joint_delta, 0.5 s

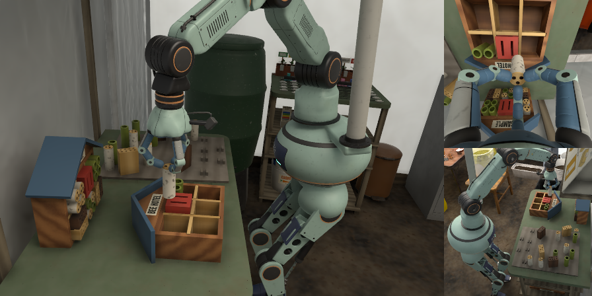R joints -42 41 74 -6 60 -10, 441 404 194, 0 0 -100, 57 82 0, 23, tips 0 -20 132, 17 9 132, -17 10 133. Torso joints 286. Base. Camera 407 1110 581, -11 -90 -43, -99 9 7

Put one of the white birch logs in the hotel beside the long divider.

R448547449494510573485t500504498i493497496m507496495 B500500500
